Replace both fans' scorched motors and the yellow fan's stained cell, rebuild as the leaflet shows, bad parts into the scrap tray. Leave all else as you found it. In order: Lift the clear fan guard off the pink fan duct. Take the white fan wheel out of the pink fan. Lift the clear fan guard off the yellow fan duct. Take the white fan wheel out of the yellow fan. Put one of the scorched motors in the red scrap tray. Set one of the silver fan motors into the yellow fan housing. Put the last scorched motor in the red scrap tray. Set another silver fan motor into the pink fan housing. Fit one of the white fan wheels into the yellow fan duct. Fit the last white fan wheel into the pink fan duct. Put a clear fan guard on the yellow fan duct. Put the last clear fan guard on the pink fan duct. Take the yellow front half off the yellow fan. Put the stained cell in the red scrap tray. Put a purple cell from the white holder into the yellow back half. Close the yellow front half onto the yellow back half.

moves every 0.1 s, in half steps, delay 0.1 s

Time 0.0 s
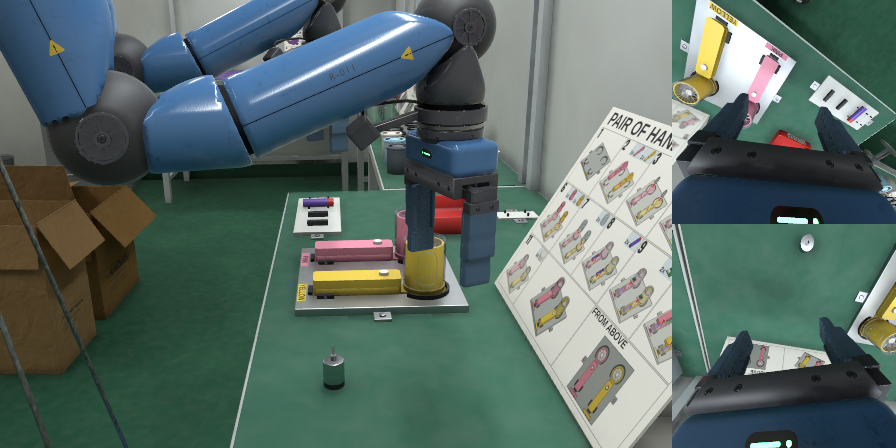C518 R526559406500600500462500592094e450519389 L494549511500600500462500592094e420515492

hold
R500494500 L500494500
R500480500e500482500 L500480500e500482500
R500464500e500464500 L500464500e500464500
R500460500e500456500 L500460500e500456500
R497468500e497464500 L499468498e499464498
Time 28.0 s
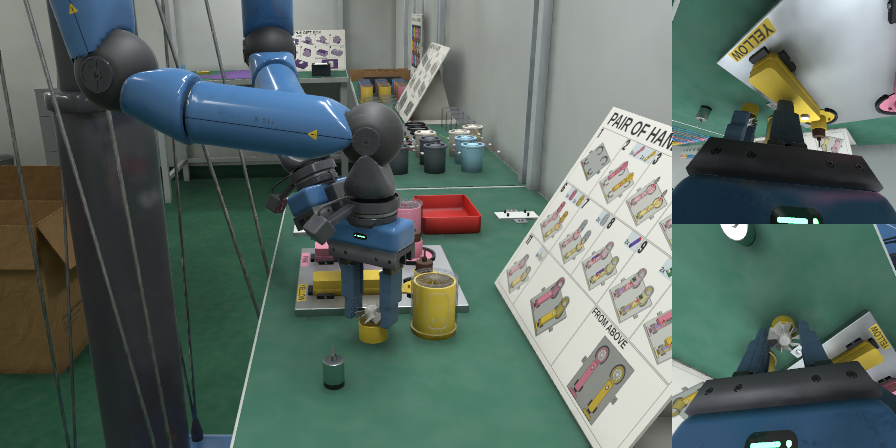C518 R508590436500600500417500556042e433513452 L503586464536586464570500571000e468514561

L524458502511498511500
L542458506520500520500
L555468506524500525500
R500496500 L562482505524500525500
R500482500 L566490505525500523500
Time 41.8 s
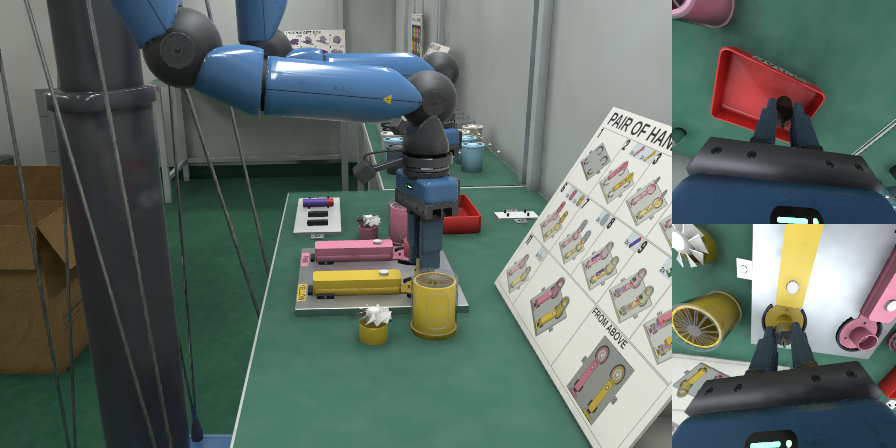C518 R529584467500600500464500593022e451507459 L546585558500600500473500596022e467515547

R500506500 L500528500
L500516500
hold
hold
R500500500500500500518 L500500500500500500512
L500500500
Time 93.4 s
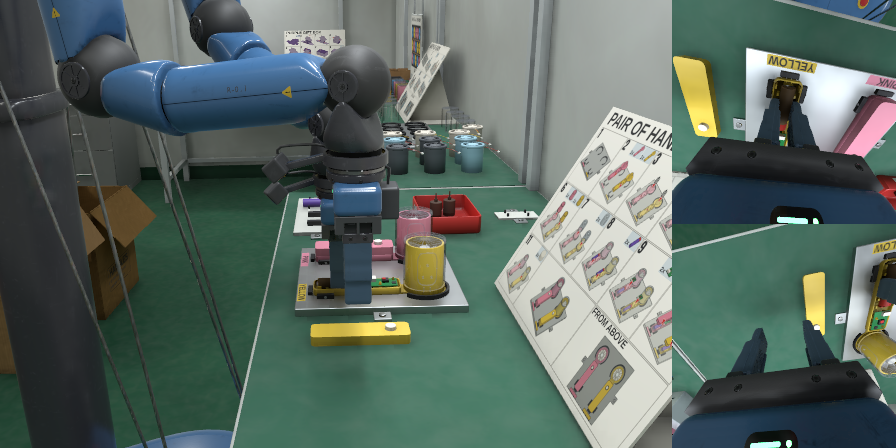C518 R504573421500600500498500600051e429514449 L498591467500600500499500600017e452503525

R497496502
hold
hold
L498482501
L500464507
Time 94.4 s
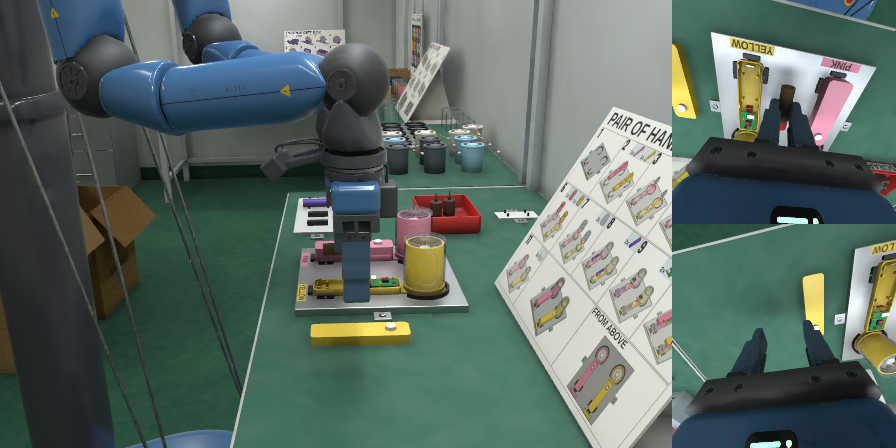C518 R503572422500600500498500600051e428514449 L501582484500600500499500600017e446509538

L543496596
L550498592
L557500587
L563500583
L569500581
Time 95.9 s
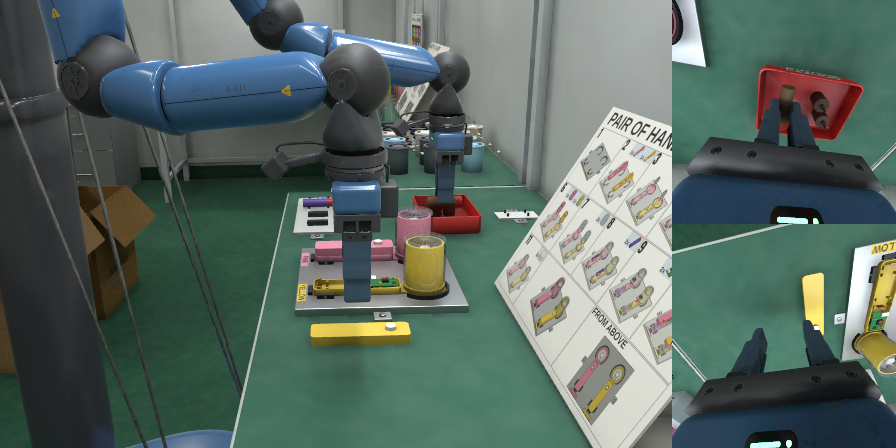C518 R503573422500600500498500600051e428514449 L548583544500600500499500600017e472501554

hold
hold
hold
L499518498
L500536497
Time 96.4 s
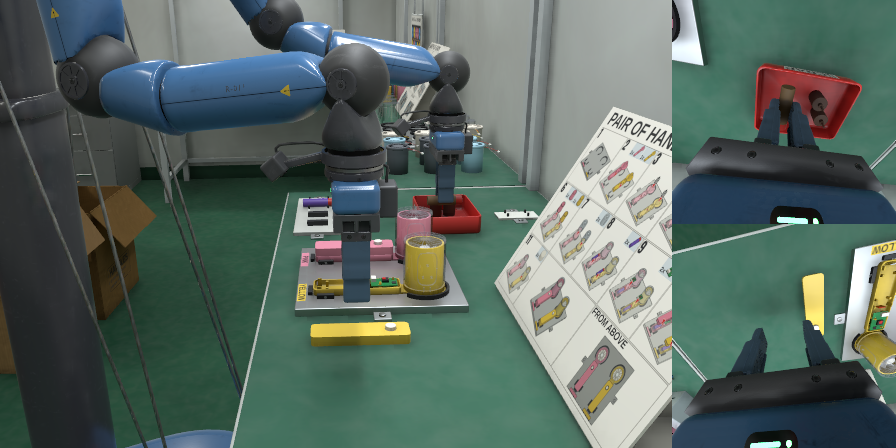C518 R503573422500600500498500600051e428514449 L548583545500600500499500600017e472501554

L500540497
L498538497
L499528498
L499516498
hold
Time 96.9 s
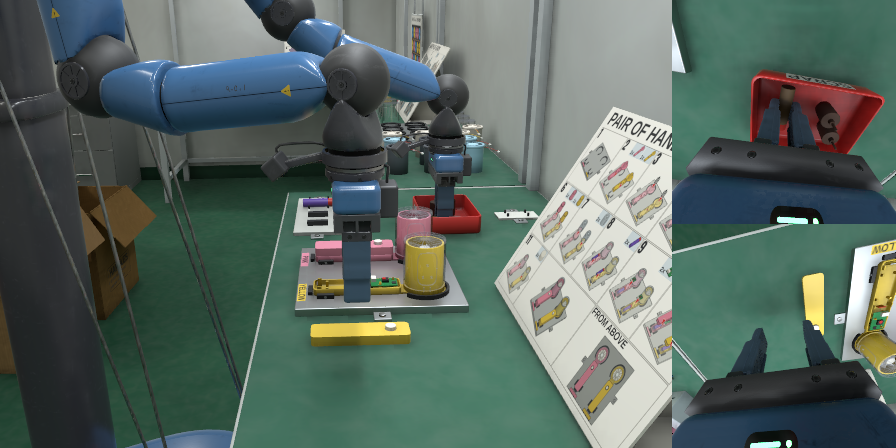C518 R503573422500600500498500600051e428514449 L548593544500600500499500600017e477497553

hold
hold
hold
L500502500500500500510
L500500500500500500508
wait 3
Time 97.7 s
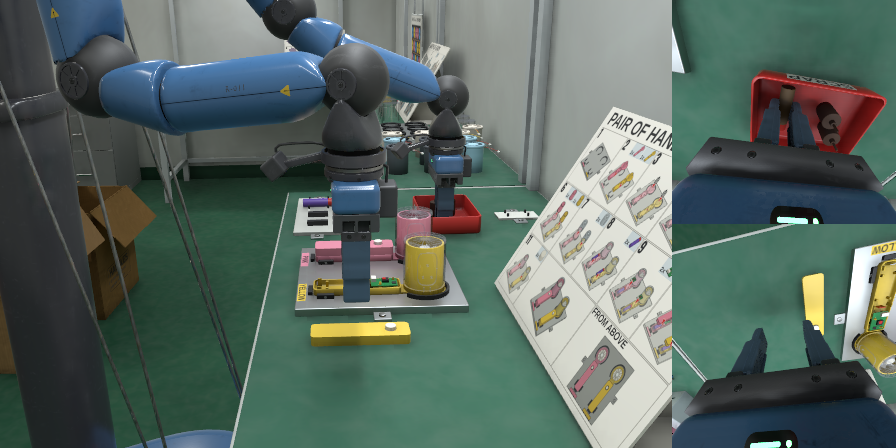C518 R503573422500600500498500600051e428514449 L548593544500600500499500600017e478497553

hold
L500498500
L498488501
L495476504500500500506
L475466514
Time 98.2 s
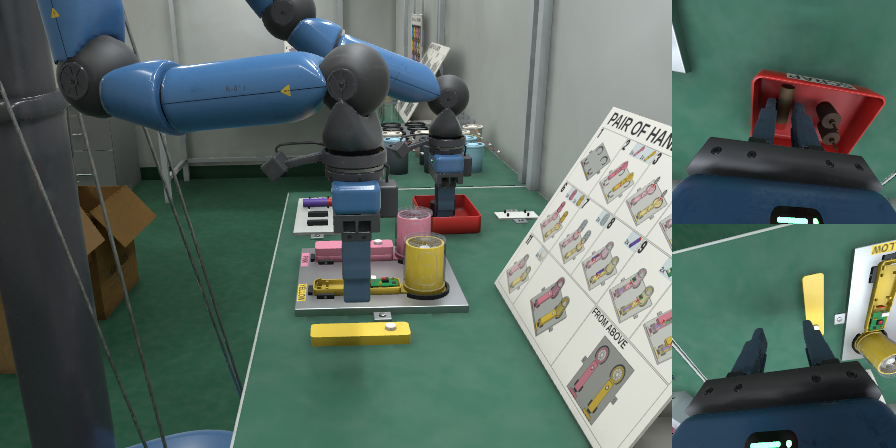C518 R503573422500600500498500600051e428514449 L548592544500600500499500600025e477498553

L451462528
L426468539
L414478546
L408488550
L406492552
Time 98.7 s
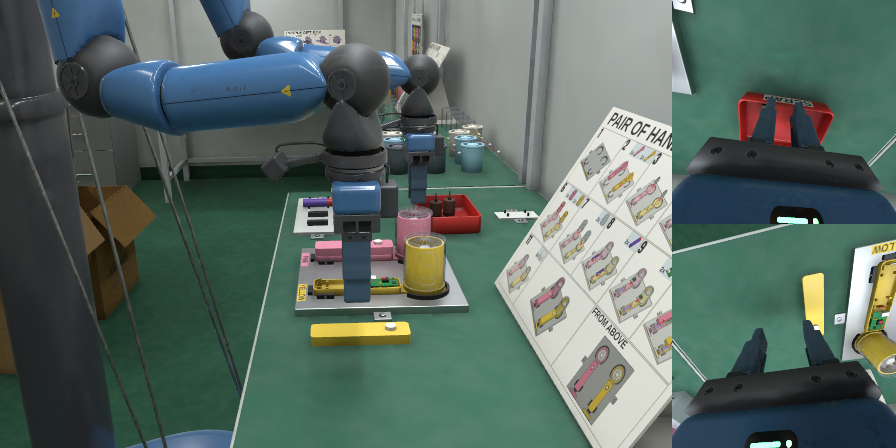C518 R503573422500600500498500600051e428514449 L533584552500600500499500600025e455509558

L406494552
L408496550
L408498550
L408500550
L411500548
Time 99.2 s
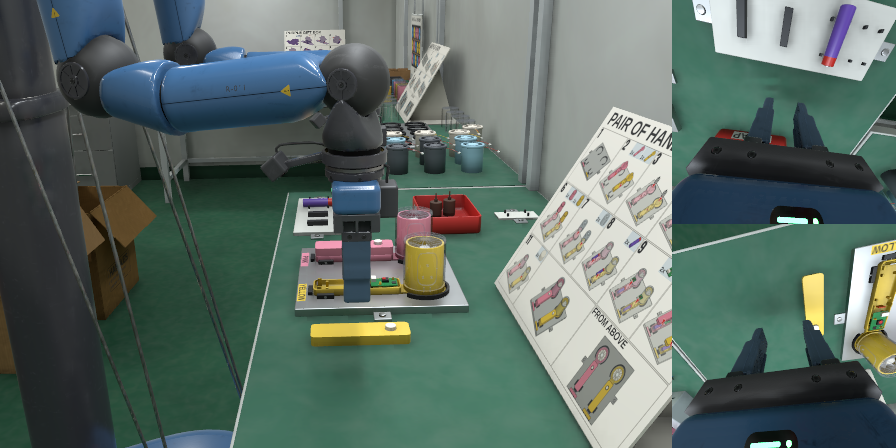C518 R503573422500600500498500600051e428514449 L505582567500600500499500600031e423515561

L416500544
L434502535
L455502524
R500500500 L478500514
hold
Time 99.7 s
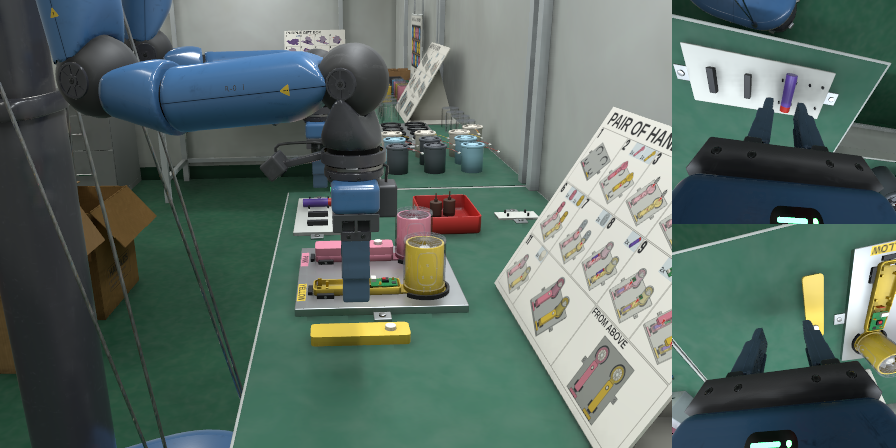C518 R503572422500600500498500600051e428514449 L488582576500600500499500600031e411513557

L500500500
hold
hold
L501526502
L501550502
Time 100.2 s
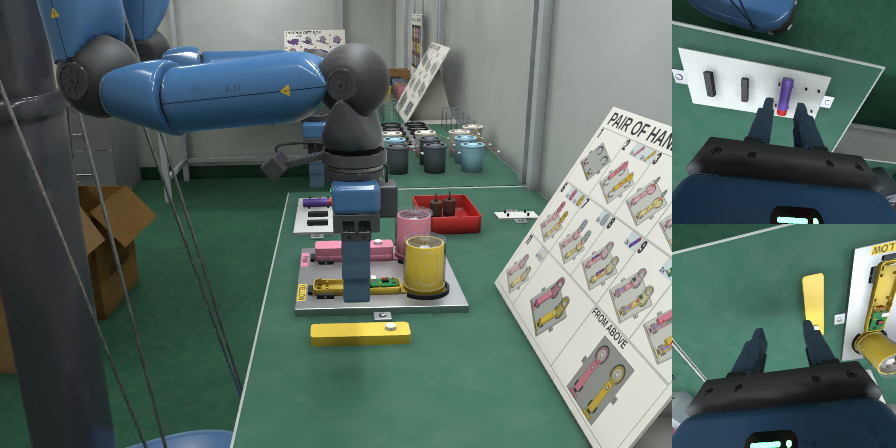C518 R503573422500600500498500600051e428514449 L487582577500600500499500600031e410513557

L501548502
L500536500
L500518500
L500504500
hold
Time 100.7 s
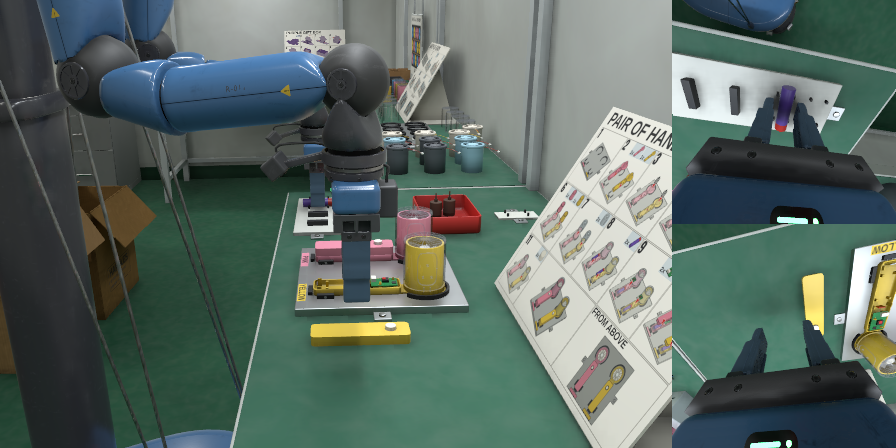C518 R503573422500600500498500600051e428514449 L487593577500600500499500600031e412514558

L500500500500500500478
L500500500
hold
hold
hold
hold
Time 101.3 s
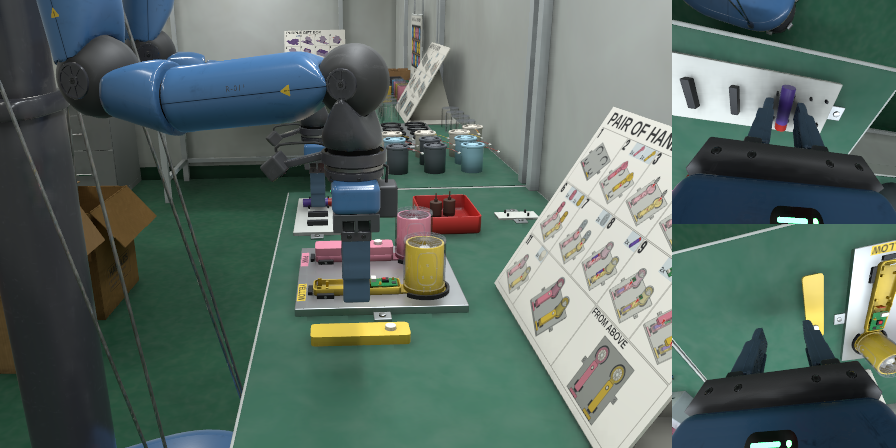C518 R503573422500600500498500600051e428514449 L487593577500600500499500600031e412514558

hold
hold
hold
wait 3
L500480500
L500462493
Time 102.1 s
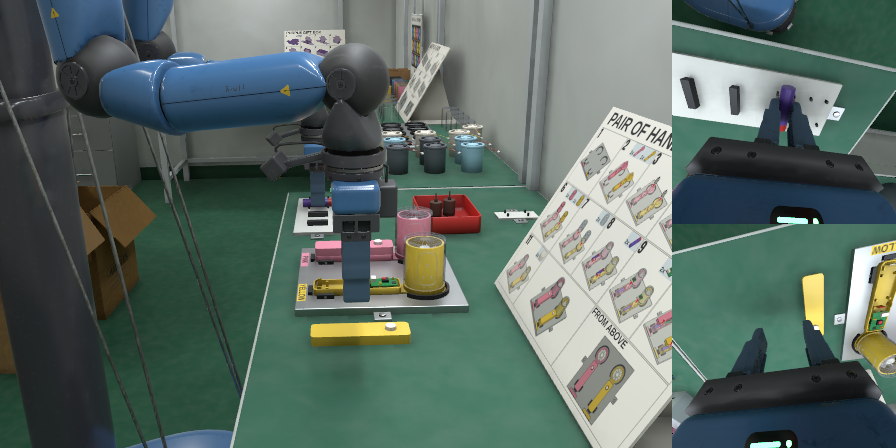C518 R503573422500600500498500600051e428514449 L487592577500600500499500600017e412514558

L503462458
L508470421
L509478400
L510488394497500500500
L511492393
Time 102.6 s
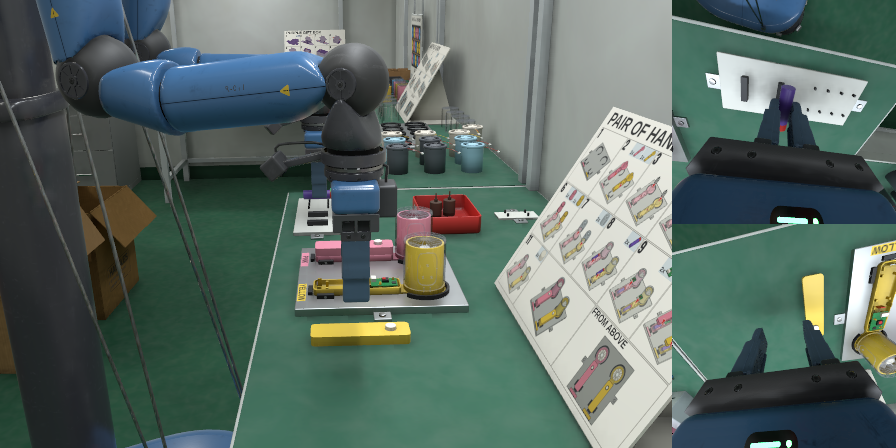C518 R503572422500600500498500600051e428514449 L489584559500600501499499600017e410513560

L511494393
L510496392
L510496392
L510496392
L510498392
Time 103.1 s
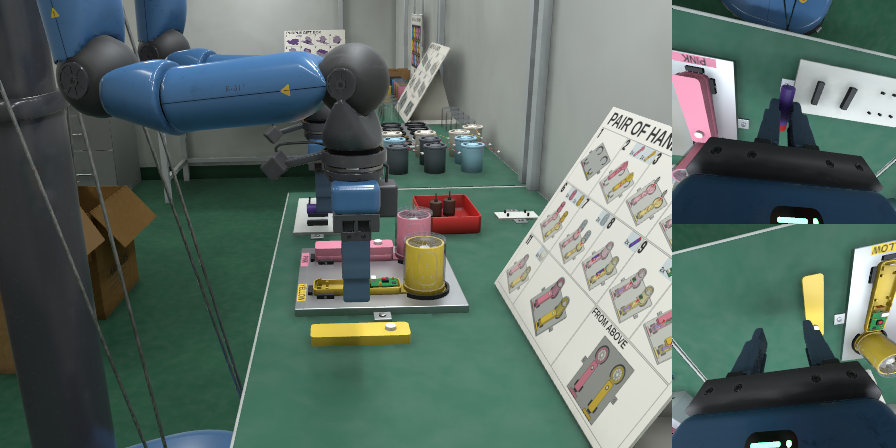C518 R503572422500600500498500600051e428514449 L492583530500600500499500600017e418514563

L510498392
L510498392
L510500392
L510500392
L510500392
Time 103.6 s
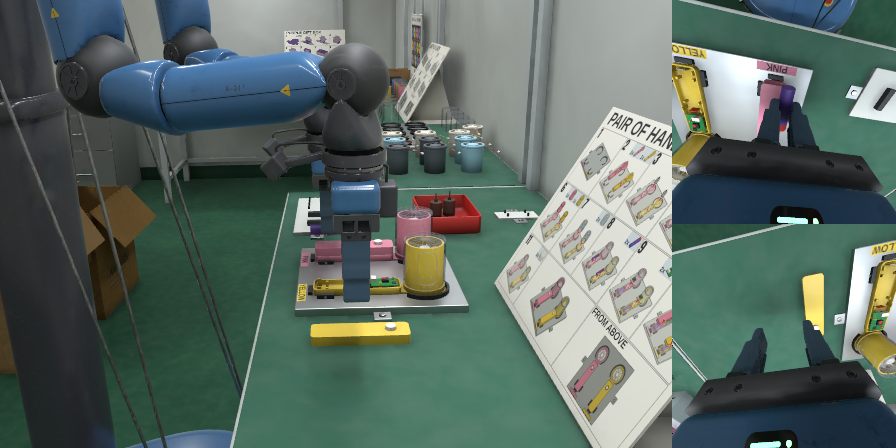C518 R503572422500600500498500600051e428514449 L495583501500600500499500600017e433514554

L510502392
L511504393
L511506399
L508510418
L505512444
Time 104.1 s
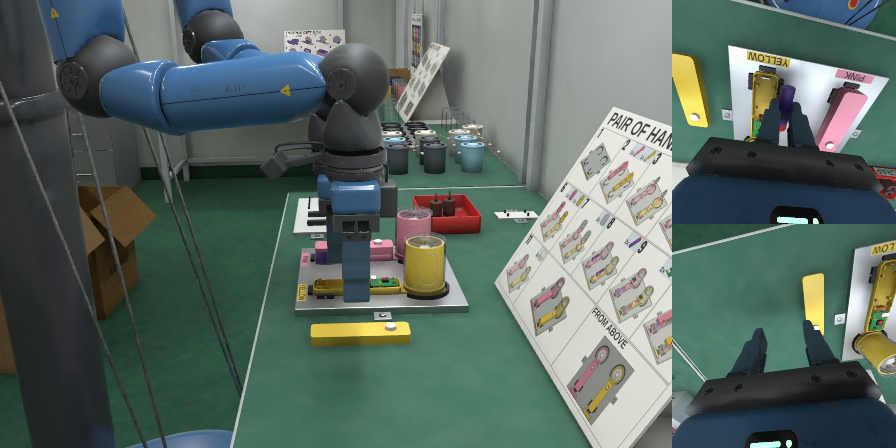C518 R503573421500600500498500600051e428514449 L498584472500600500499500600017e447508534

L501508472
L501502492
hold
hold
hold
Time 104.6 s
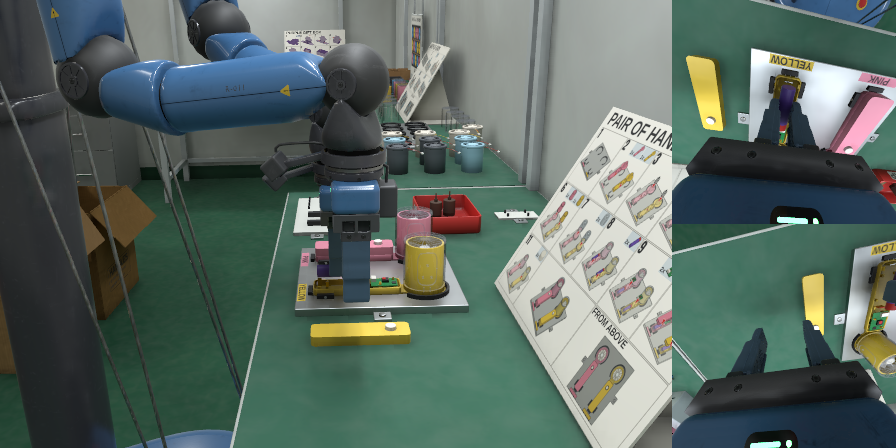C518 R503572422500600500498500600051e428514449 L498586467500600500499500600017e451504527

L500500500
hold
hold
hold
L500502500
L502506499
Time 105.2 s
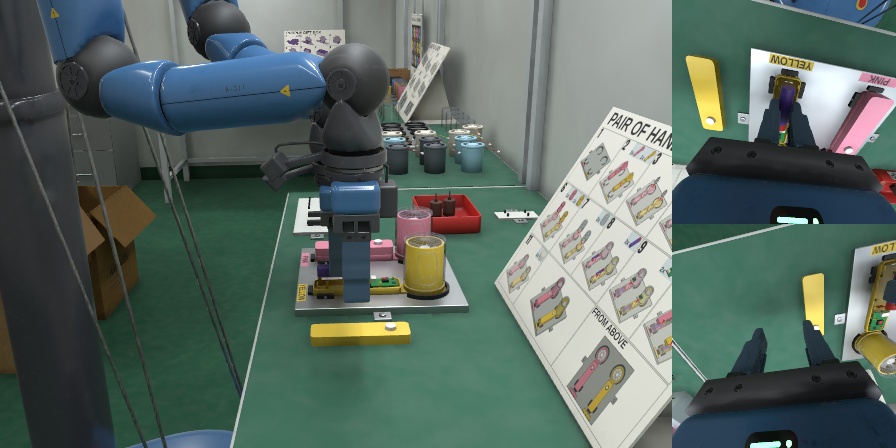C518 R503573422500600500498500600051e428514449 L498586467500600500499500600017e451504527

L502514499
L500520500
L500518500
L500512500
L500506500
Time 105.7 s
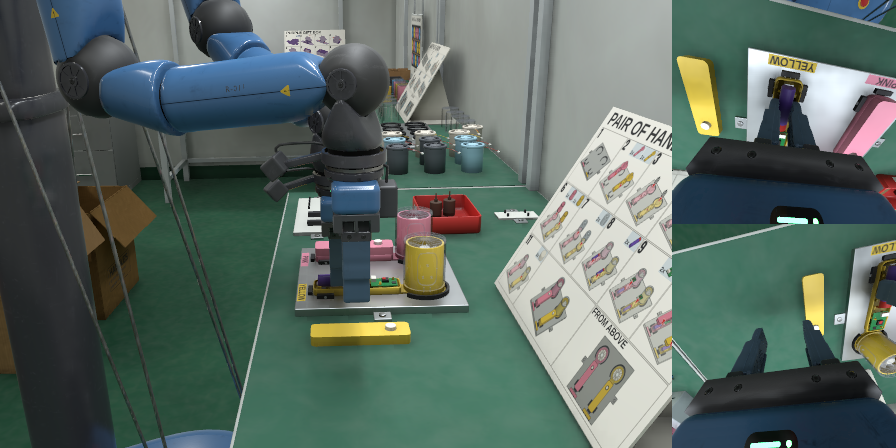C518 R503573422500600500498500600051e428514449 L498590467500600500499500600017e452503525

hold
hold
L498502501500500500514
hold
hold
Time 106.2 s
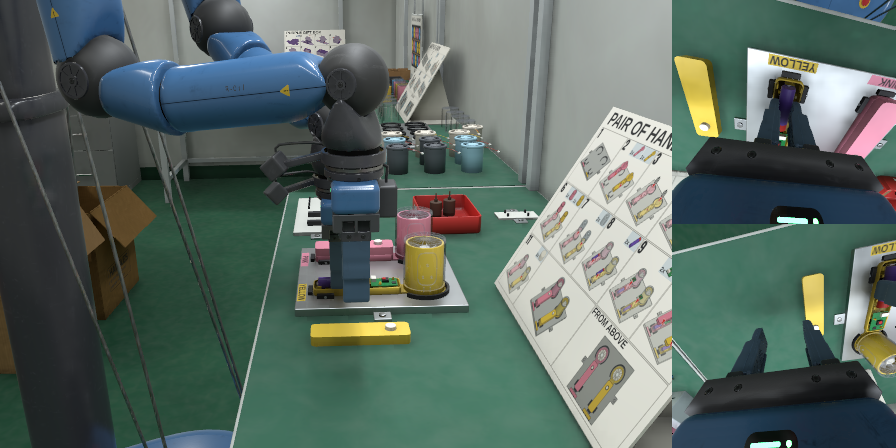C518 R503573422500600500498500600051e428514449 L499591466500600500499500600019e452503525

L500502503
hold
hold
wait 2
R500508510 L500494503
R499522528 L500482503
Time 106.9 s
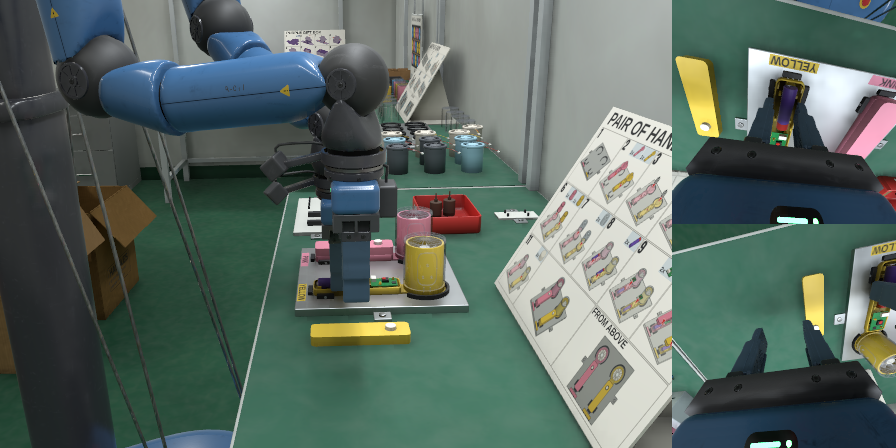C518 R503573422500600500498500600051e428514449 L498590466500600500499500600031e452502525

R495534546 L497464510500500500540
R495542556 L489448529500500500540
R496540554 L480442550500500500540
R496532544 L475450572500500500540
R498518527 L472462585500500500540
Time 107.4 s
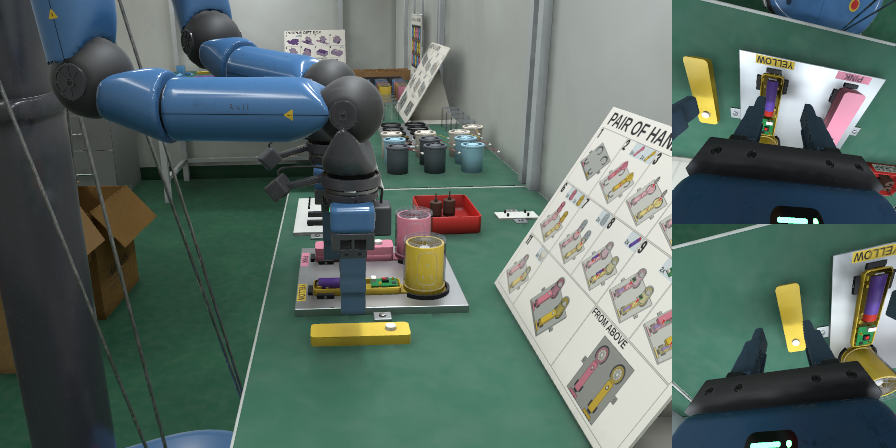C518 R502583434500600500498500600051e425514451 L496579474500600499499501600058e446508534

R500506510 L470472589501500502529
L469476591
R500500500 L469480591
L468482593
L466482594
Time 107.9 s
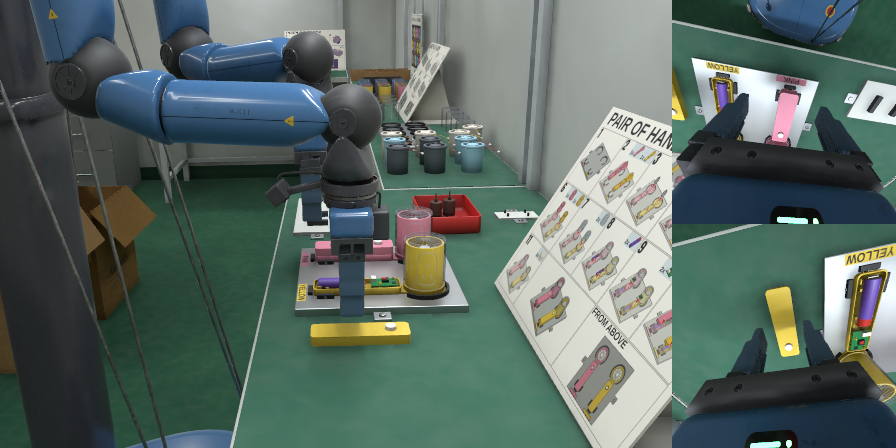C518 R502584437500600500498500600051e424514452 L486571501500600499499501600094e428514557

L468482593
L469484591
L468484593
L468482590
L468480587
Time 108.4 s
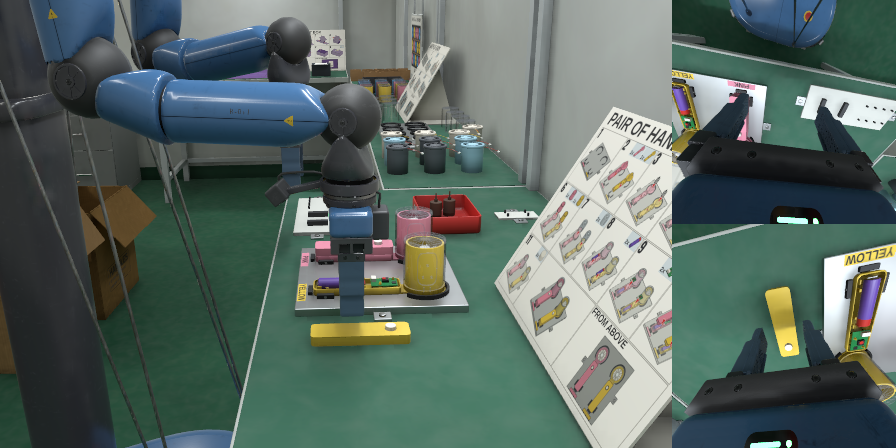C518 R502584437500600500498500600051e424514452 L478566524500600499499501600094e414514568

L472480585
L475482572
L482486552
L490490530
L497496512
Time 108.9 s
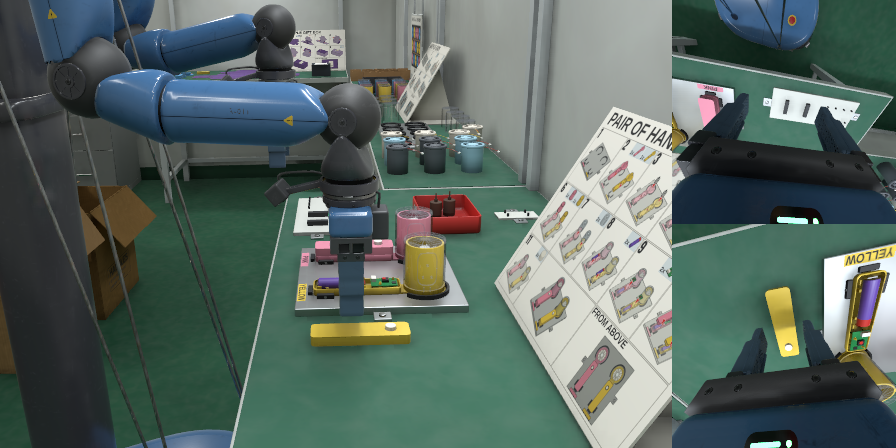C518 R502584437500600500498500600051e424514452 L471561543500600499499501600094e397510571

hold
hold
L500500500
R497514500
R497542500
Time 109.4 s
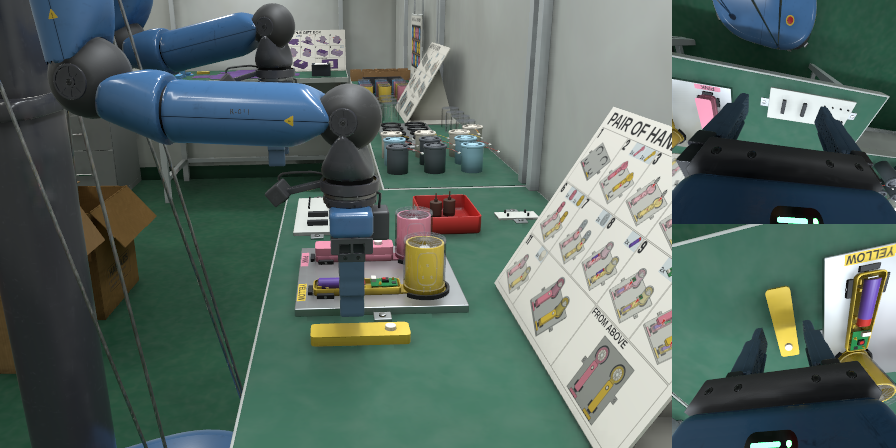C518 R502585437500600500498500600051e424514452 L471561544500600500499500600094e396510571

R497552500
R497544500
R499528498
R500512500
R498502501
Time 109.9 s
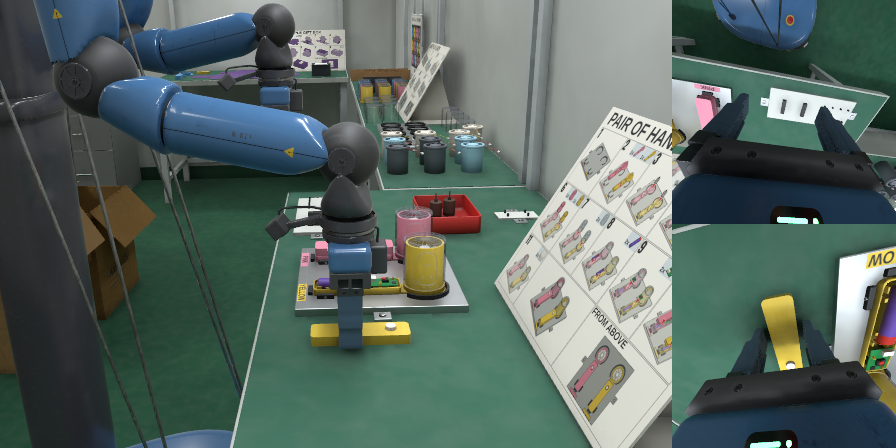C518 R502595436500600500498500600051e426514451 L471561544500600500499500600094e396510571

hold
R498500501500500500473
R500500500
hold
hold
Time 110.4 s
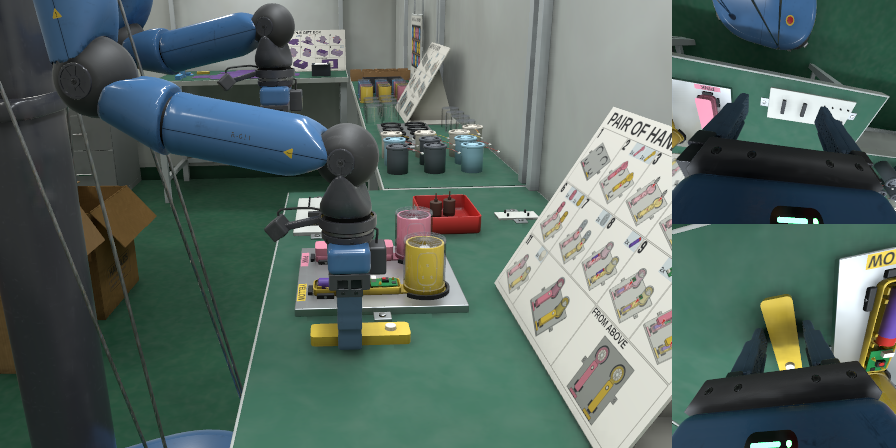C518 R501596437500600500498500600043e426514451 L471561544500600500499500600094e396510571

hold
R500498500
hold
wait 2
R500492500
R497482502
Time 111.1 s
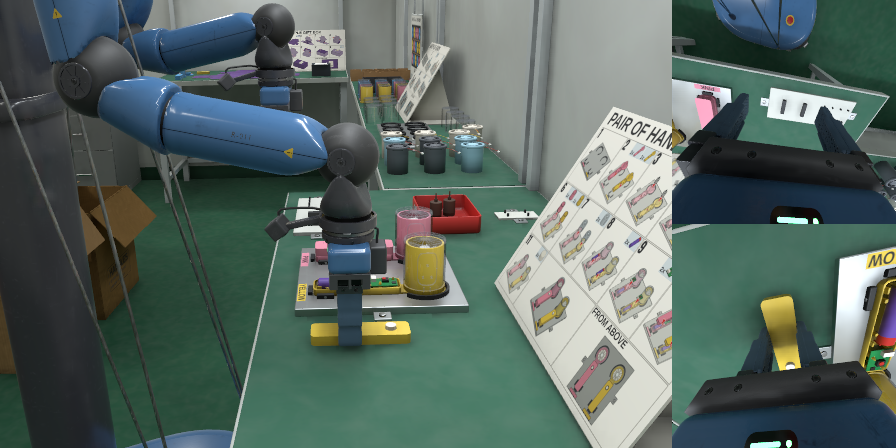C518 R501595437500600500498500600034e426514451 L471561544500600500499500600094e396510571

R486466518
R479454539
R480458566
R490468589
R509482594
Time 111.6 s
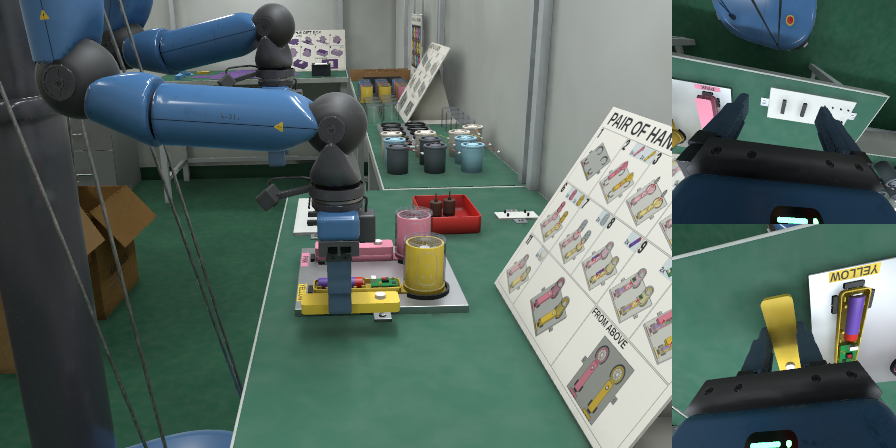C518 R498586445500600500499500600034e419515453 L471561544500600500499500600094e396510571

R522496589
R522506569
R515510546
R508506524
hold
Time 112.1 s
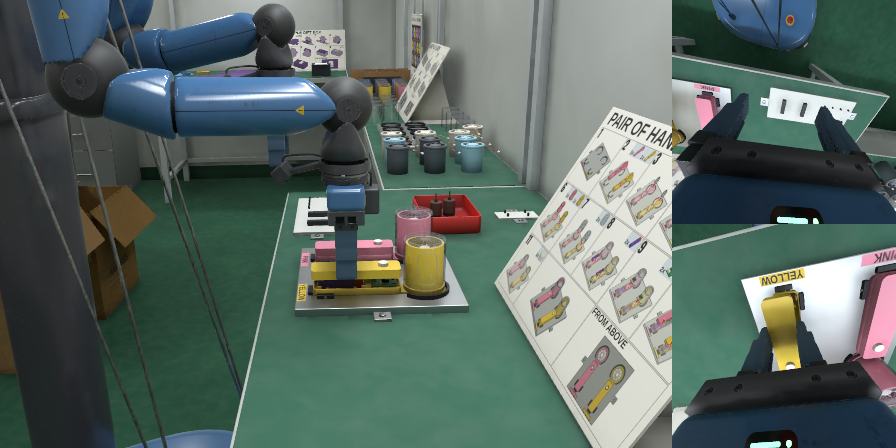C518 R502586466500600500498500600034e423514454 L471561544500600500499500600094e396510571

hold
hold
hold
hold
R498504501
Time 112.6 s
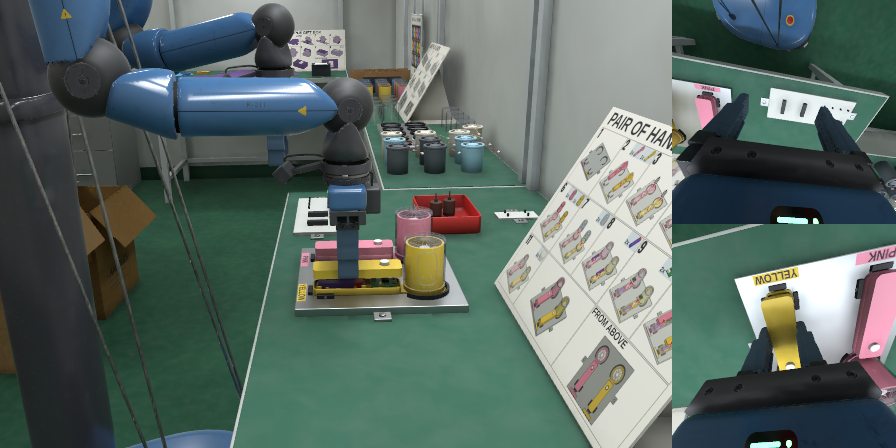C518 R501585466500600500498500600034e423514454 L471561544500600500499500600094e396510571

R497508502
R497514502
R498520501
R502524499
R502524499
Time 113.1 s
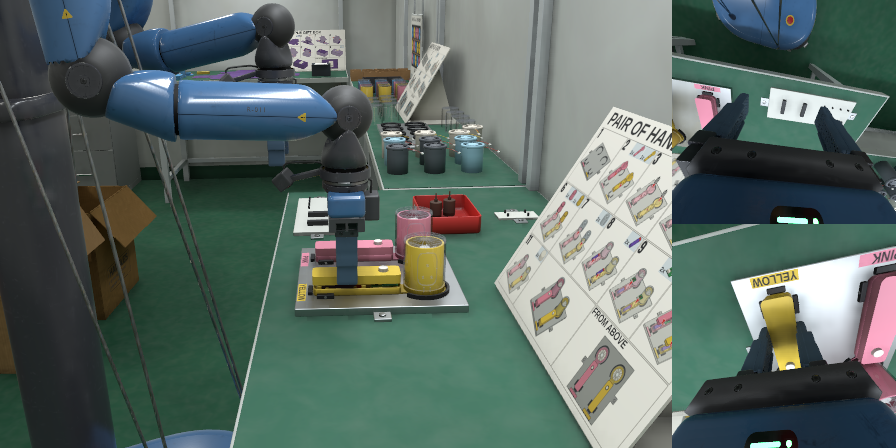C518 R501589467500600500498500600034e424514454 L471561544500600500499500600094e396510571

R499528498
R499534498
R499534498
R499532498
R499522498
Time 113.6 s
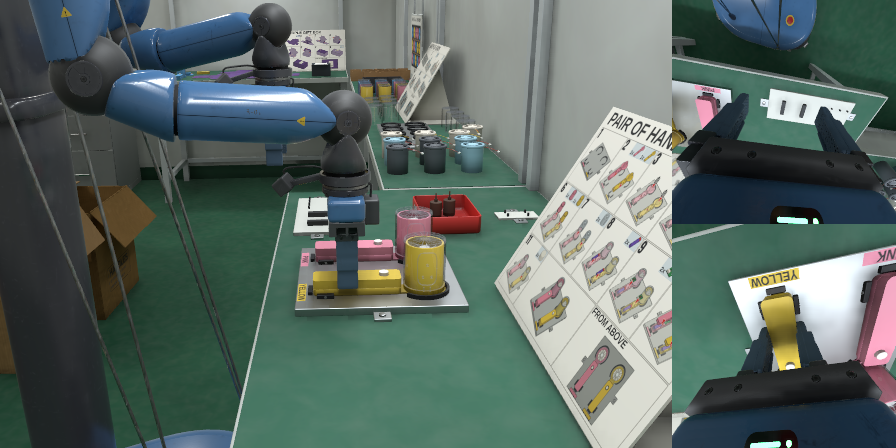C518 R501590467501600500499500600034e425514454 L470561544500600500499500600094e396509571

R499512498
R499510498
hold
R500508500
hold
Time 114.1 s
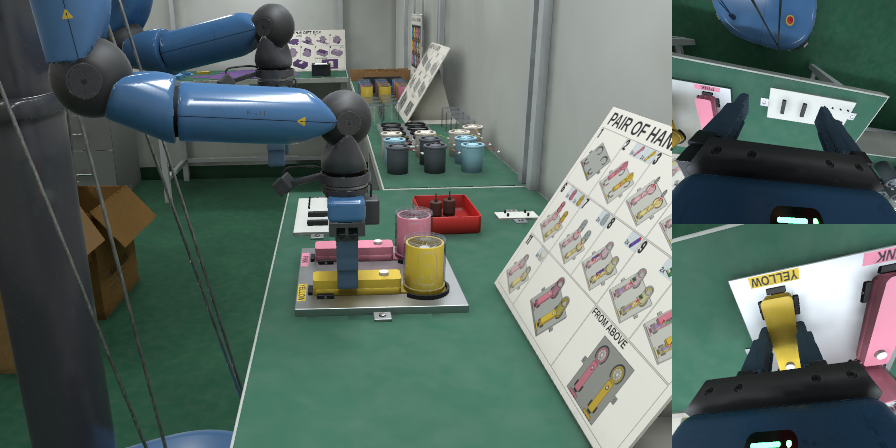C518 R501590467501600500498500600034e424514454 L471561544500600500499500600094e396510571

R502500499500500500500
hold
hold
hold
R500500500
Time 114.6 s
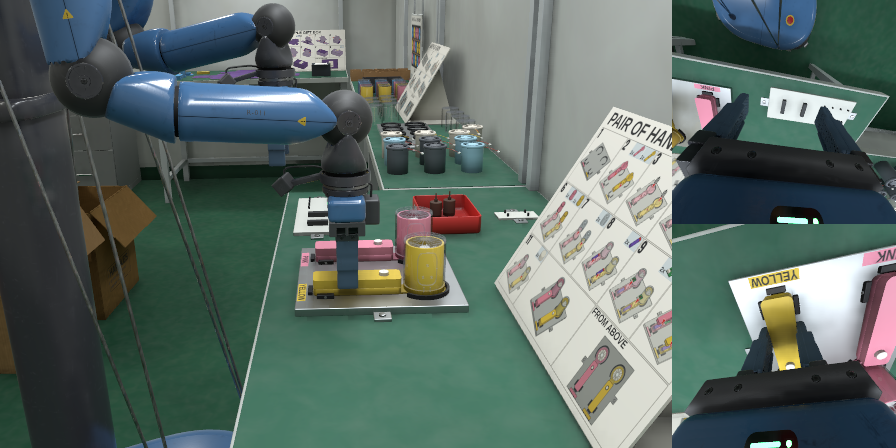C518 R501590467500600500498500600034e424514454 L471561544500600500499500600094e396510571

hold
hold
hold
R500500500500500500517
hold
hold
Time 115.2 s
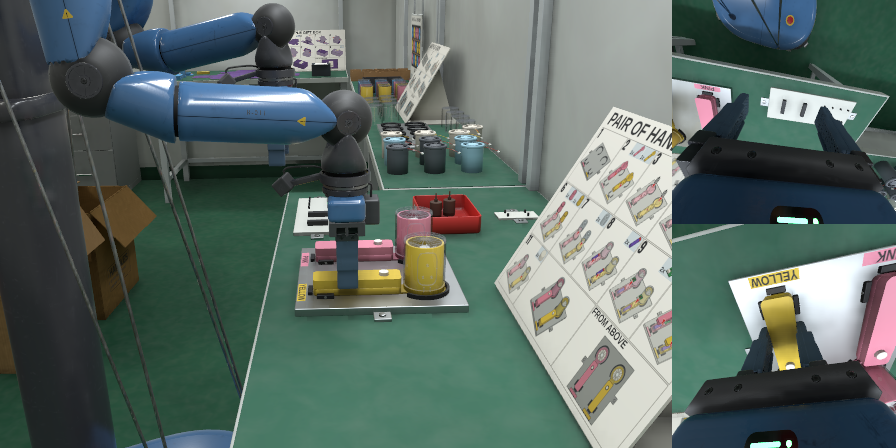C518 R501590467501600500498500600034e424514454 L471561544500600500499500600094e396510571

hold
hold
hold
hold
R499488498
R499472498498502501540
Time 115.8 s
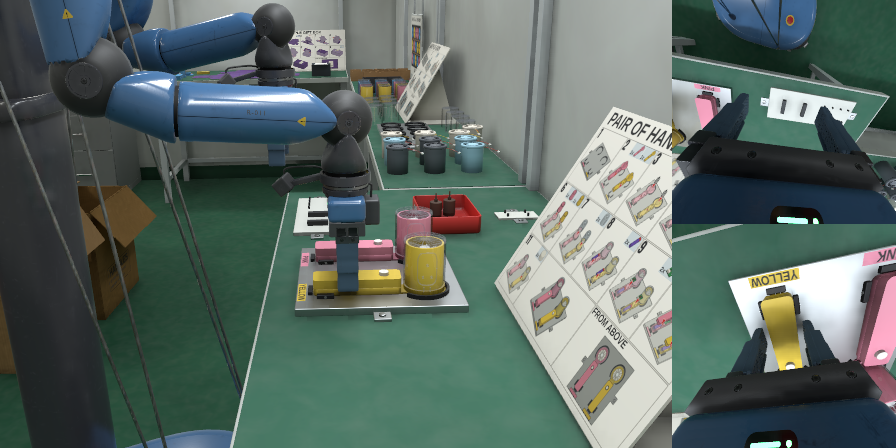C518 R501590467501600500498500600051e424514454 L471561544500600500499500600094e396510571

R493452490500502503540
R481434475501500502540
R466434453500500500540
R454448437
R448462429
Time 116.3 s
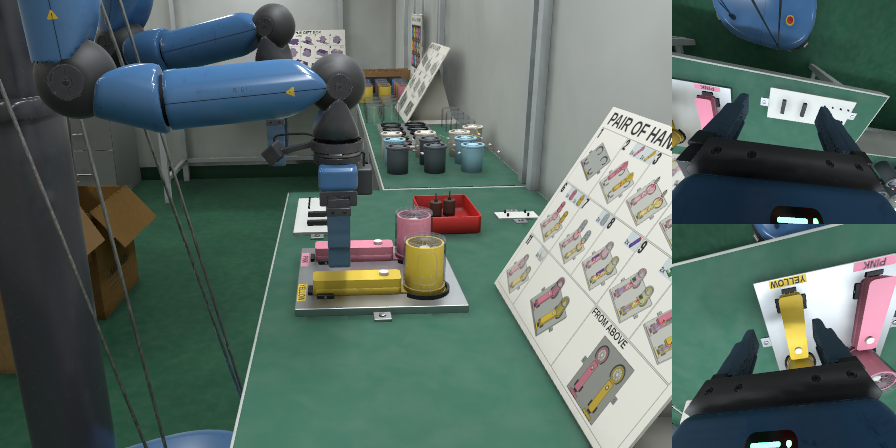C518 R497576461500600500499500600083e418515453 L471561544500600500499500600094e396510571

R444468424
R446472423
R446476423
R446476426
R448474429
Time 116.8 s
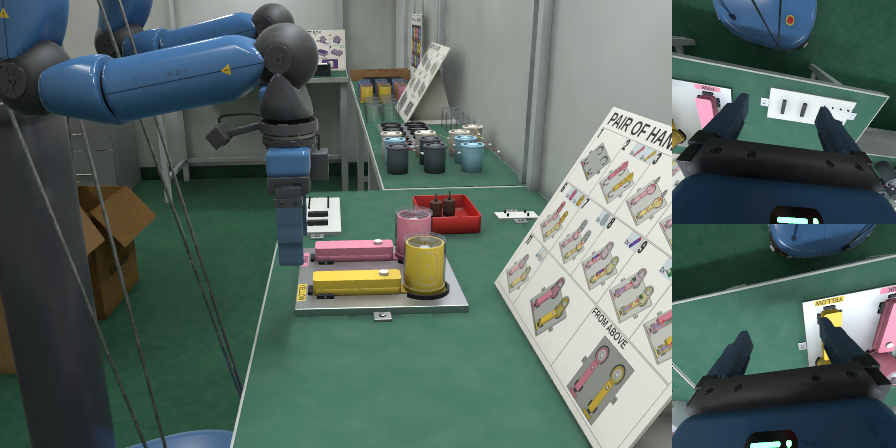C518 R483567441500600500499500600094e405514455 L471561544500600500499500600094e396510571

R457476440
R469480456
R482488473
hold
hold
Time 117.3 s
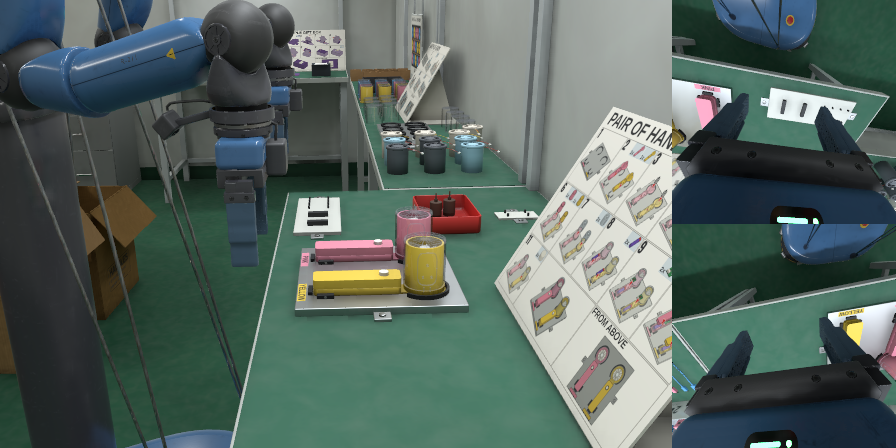C518 R473561427500600500499500600094e401513461 L471561544500600500499500600094e396510571

hold
hold
hold
hold
hold
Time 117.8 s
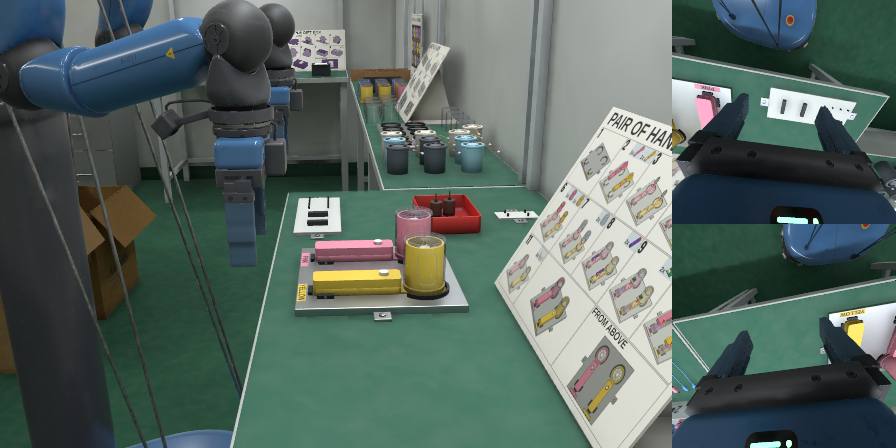C518 R473561426500600500499500600094e401513461 L471561544500600500499500600094e396510571

hold
hold
hold
hold
hold
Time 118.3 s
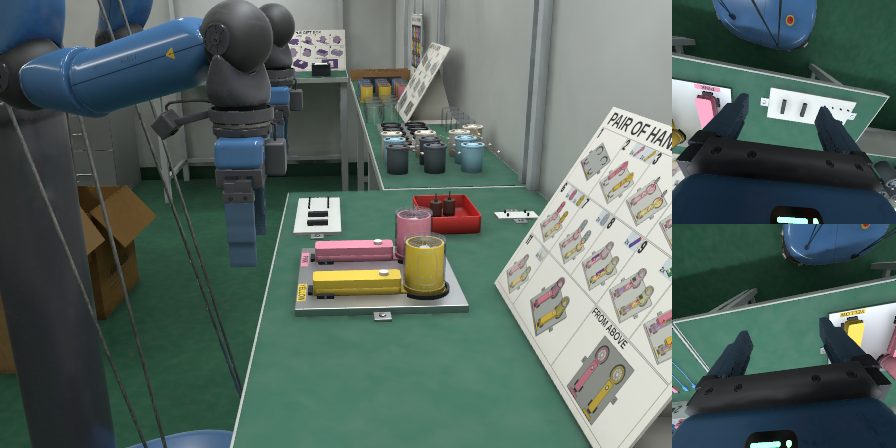C518 R473561426500600500499500600094e401513461 L471561544500600500499500600094e396510571

done
